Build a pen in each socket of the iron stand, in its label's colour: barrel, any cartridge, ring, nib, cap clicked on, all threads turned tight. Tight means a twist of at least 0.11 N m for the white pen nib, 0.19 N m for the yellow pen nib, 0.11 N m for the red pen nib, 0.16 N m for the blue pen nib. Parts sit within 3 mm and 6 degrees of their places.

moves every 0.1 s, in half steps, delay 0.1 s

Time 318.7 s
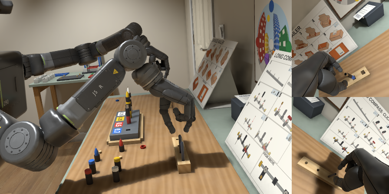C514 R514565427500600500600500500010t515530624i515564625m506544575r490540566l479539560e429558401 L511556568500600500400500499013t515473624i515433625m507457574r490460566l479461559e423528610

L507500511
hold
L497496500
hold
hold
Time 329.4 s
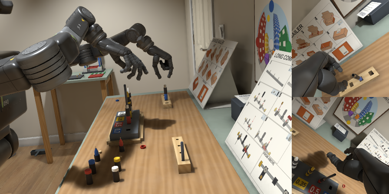C514 R477540492503600501600497500033t569576596i521630610m502618625r485590621l470562602e440516416 L515556572500600500400500500013t515473624i515433625m507457574r490460566l479461559e424528610

Rt491517486i504508492l494539485
Rt494506495i502506493m501505495r500511491l500515488
R500502497500500497500t496502500m500502498r500504496l502507493
R510520500500500484500
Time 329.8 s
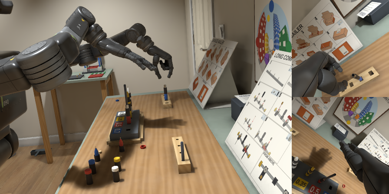C514 R477540492503600501600497500029t558604573i526642598m504653603r482644599l460620588e440516416 L515556572500600500400500500013t515473624i515433625m507457574r490460566l479461559e424528610

R520544503500500472500
R527560504500500462500
R532566505501500454500
R531566507499500453500
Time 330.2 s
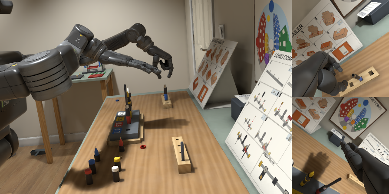C514 R483549493524597500597476500029t555604574i526643597m504653602r482644597l460623585e440521414 L515556572500600500400500500013t515473624i515433625m507457574r490460566l479461559e424528610

R525562507498500458500e503542500
R515554504500500472500e502534501
R504546501e500528500
R498540499
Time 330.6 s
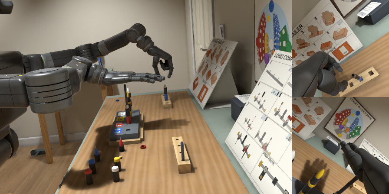C514 R488561494547588500588453500029t555604574i526643597m504653602r482645597l460623585e440530414 L515556572500600500400500500013t515473624i515433625m507457574r490460566l479461559e424528610

R498536499
R498534499
R498540499
R500546497
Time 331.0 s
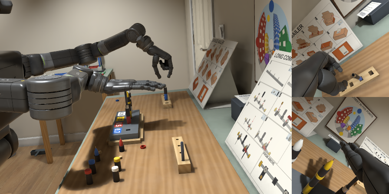C514 R488568494547588500588453500029t555604574i526643597m504653602r482645597l460623585e440534414 L514556572500600500400500500013t515473624i515433625m507457574r490460566l479461559e424528610

R498548496
R498546496e498518499
R498546496
R500546497
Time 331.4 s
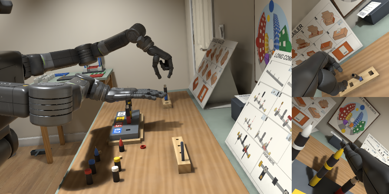C514 R488575494547588500588453500029t555604574i526643597m504653602r482645597l460623585e440538415 L515556572500600500400500500013t515473624i515433625m507457574r490460566l479461559e424528610

R500544497
R498532496
hold
hold
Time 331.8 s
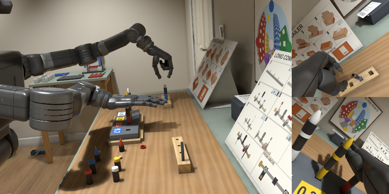C514 R488580494547588500588453500029t555604574i526643597m504653602r482645597l460623585e440541415 L515556572500600500400500500013t515473624i515433625m507457574r490460566l479461559e424528610

hold
R500514497
R500518497
R498522496
R498526496
R498532496
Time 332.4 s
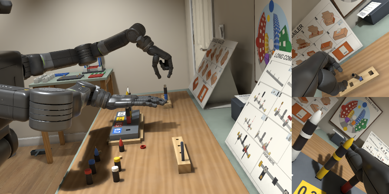C514 R488581494547588500588453500029t555604574i526643597m504653602r482645597l460623585e440541415 L514556572500600500400500500013t515473624i515433625m507457574r490460566l479461559e424528609

R500498497500500500500
hold
hold
hold
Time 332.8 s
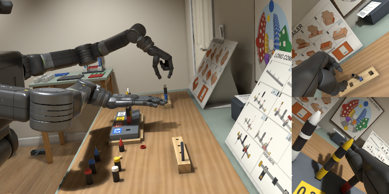C514 R488581494545589500589455501029t555604574i526643597m504653602r482645597l460623585e440541415 L515557572500600500400500500013t515473624i515433625m507457574r490460566l479461559e424528609

hold
hold
hold
R498468496
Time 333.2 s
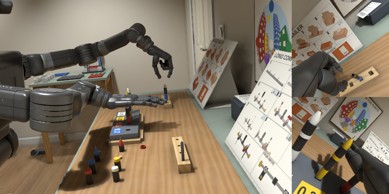C514 R488580494546589500589454500029t555604574i526643597m504653602r482645597l460623585e440542415 L515556572500600500400500500013t515473624i515433625m507457574r490460566l479461559e424528610

R498432496e503462497
R500398497e504442498
R498388499500500497500e504438498
R497388497e502442501
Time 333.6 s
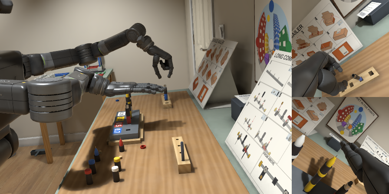C514 R488566494547588500588453500029t555604574i526643597m504653602r482645597l460623585e440535414 L515556572500600500400500500013t515473624i515433625m507457574r490460566l479461559e423528610

R497402497e500448503
R498438499
R498476499
hold
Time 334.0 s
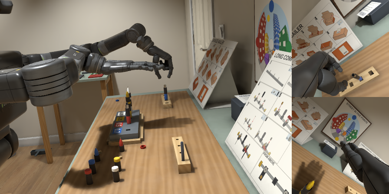C514 R488550494547588500588453500029t555604574i526643597m504653602r482645597l460623585e440525414 L515556572500600500400500500013t515473624i515433625m507457574r490460566l479461559e424528610

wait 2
Rt503498501i499499502m500499501
Rt519481511i496491510m499478516r500492508l500498502
Rt521452530i492477520m499432522r502452523l501483513
Rt500425544i491468523m501401490r506409504l510440515
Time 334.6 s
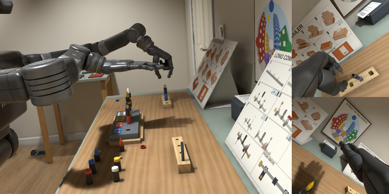C514 R488550494547588500588453500030t561600577i525641600m504648608r482643599l461622585e440525414 L515556572500600500400500500013t515473624i515433625m507457574r490460566l479461559e424528610

Rt456411539i493472517m503419454r507411464l517421485
Rt441429520r505449447l514441462
Rt458457503r502487464l511478465
Rm500499494l505498485
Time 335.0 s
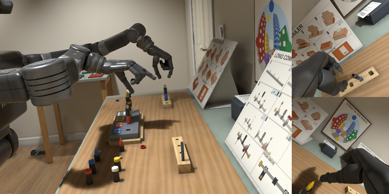C514 R488550494547588500588453500055t537506626i516607623m506544581r490541579l475541578e440525414 L515556572500600500400500500013t515473624i515433625m507457574r490460566l479461559e424528610

Rt492494498m500500498l502500494
Rl501500496
Rt496510501i500489502l500500497
Rt499515501i500483499
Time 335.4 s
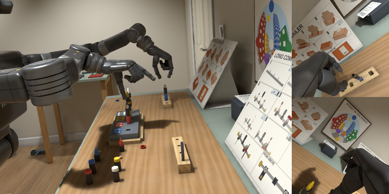C514 R488550494547588500588453500072t516488623i515606624m506544575r490540567l479539561e440525414 L515556572500600500400500500013t515473624i515433625m507457574r490460566l479461559e424528610

Rt500514499i500484496
Rt500511493i500488489
Rt500512486i501489485
Rt500511485i501490488
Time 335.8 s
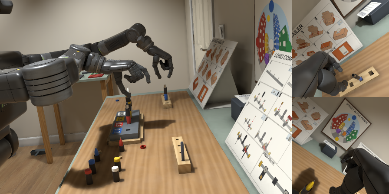C514 R488550494547588500588453500044t515505622i515585620m506544574r490540567l479539560e440525414 L515556572500600500400500500013t515473624i515433625m507457574r490460566l479461559e424528610

Rt501509489i501490494
Rt501511495i501491499
Rt501508498i501495500
Rt500504499i500497499
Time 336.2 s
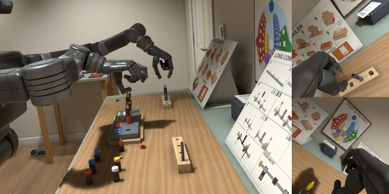C514 R488550494547588500588453500024t516519607i517571608m506544574r490540567l479539560e440525414 L515556572500600500400500500013t515473624i515433625m507457574r490460566l479461559e424528610

hold
Ri500499500
Rt501502500
Rt500501500i500498500m500500499r500500499l500500499
Rt500501500i500499500m500499500l501500500
Ri500499500m500499500
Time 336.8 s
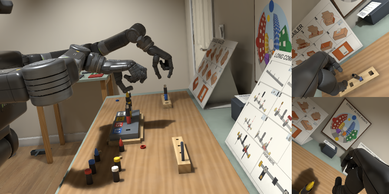C514 R488550494547588500588453500016t517525606i517568608m506544574r490540566l479539559e440525414 L515556572500600500400500500013t515473624i515433625m507457574r490460566l479461559e424528610

Rt500501500i500501500m500500501
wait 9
R498506486501500506500
R499524466501500511500
R502542443501500518500
R504554428500500523500
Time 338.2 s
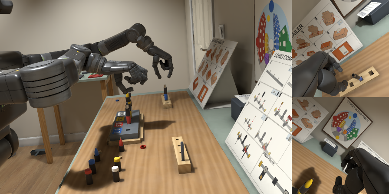C514 R488552492544590500590456500015t517526606i517568608m506543575r490540566l479539560e439526412 L515556572500600500400500500013t515473624i515433625m507457574r490460566l479461559e424528610

R504560424500500526500e468520438
R503562423500500528500
R503562423500500528500
R504562424502500527500
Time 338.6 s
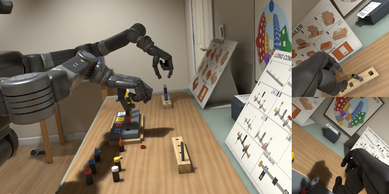C514 R489565477527596500596473500015t517526606i517568608m506543575r490540566l479539560e433531399 L515556572500600500400500500013t515473624i515433625m507457574r490460566l479461559e424528610

R504562424500502526500
R503560426500502526500
R503554433500500523500e471508469
R503544446500500516500
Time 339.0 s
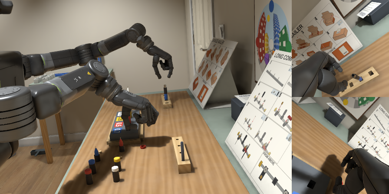C514 R490578462509600500600491500015t517526606i517568608m506543575r490540566l479539560e426535390 L515556572500600500400500500013t515473624i515433625m507457574r490460566l479461559e424528610

R500528464
R498512483
R498500496
hold
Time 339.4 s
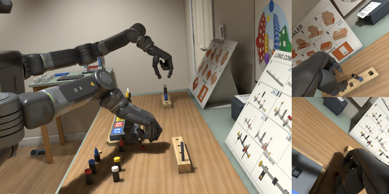C514 R490585454502600500600498500015t517526606i517568608m506543575r490540566l479539560e422536386 L515556572500600500400500500013t515473624i515433625m507457574r490460566l479461559e423528610

hold
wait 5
R496518499
R493534499
R493530499
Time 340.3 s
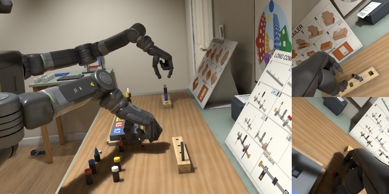C514 R490586454502600500600498500015t517526606i517568608m506543575r490540566l479539560e422537386 L515556572500600500400500500013t515473624i515433625m507457574r490460566l479461559e423528610

hold
hold
hold
Rt501505501i500495501
hold
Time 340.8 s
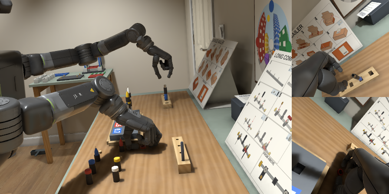C514 R489589454502600500600498499015t517526606i517569607m506543575r490540566l479539560e422539386 L515556572500600500400500500013t515473624i515433625m507457574r490460566l479461559e424528610

hold
Ri501495500
Rt500501500i500495500
Rt500502500i500495500
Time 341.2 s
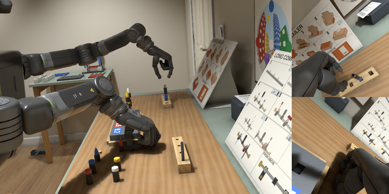C514 R489589454502600500600498500008t517530606i518563608m506543575r490540566l479539560e422539386 L515556572500600500400500500013t515473624i515433625m507457574r490460566l479461559e424528610

Rt500503500i500495500
Rt500499500i500499500m500500499
Rt500500499i500499499m500500498r500500498l500500498
Rm500500497r500500497
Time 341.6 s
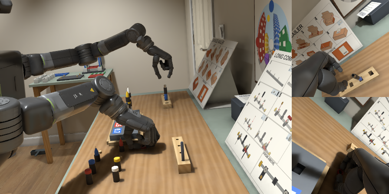C514 R489589454502600500600498500005t517531606i518559608m506543575r490540566l479539560e422539386 L515556572500600500400500500013t515473624i515433625m507457574r490460566l479461559e424528610

R496498499t500502500i500498500m500500497r500500497l500500498
R496492499m500500497l500501498
R498486499
R498480499t501501499m500500498r500501498
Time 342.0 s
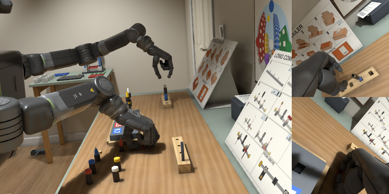C514 R489589454502600500600498500005t517532606i518560608m506543571r490540563l479539557e422539385 L515556572500600500400500500013t515473624i515433625m507457574r490460566l479461559e424528610

R497468500t501502499i501497499l500500499
R496446502
R496426512e511464506
R490416528e519458515
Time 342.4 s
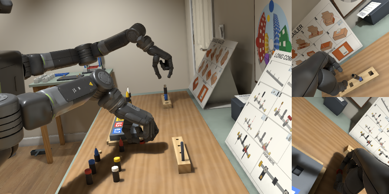C514 R489583454502600500600498499004t518532607i519559608m506544569r490541561l479540556e422536385 L515556572500600500400500500013t515473624i515433625m507457574r490460566l479461559e423528610

R483420550e531460532
R478432569
R474450584
R472466593
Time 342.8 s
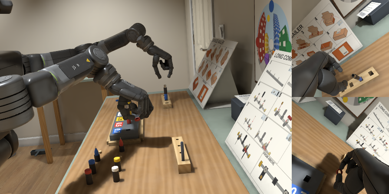C514 R486568463502600500600498500004t518532607i519559608m506543569r490541561l479540556e427528391 L515556572500600500400500500013t515473624i515433625m507457574r490460566l479461559e424528610

R470472594
R469476593e542478575
R473482581e535480569
R480494561e524490553
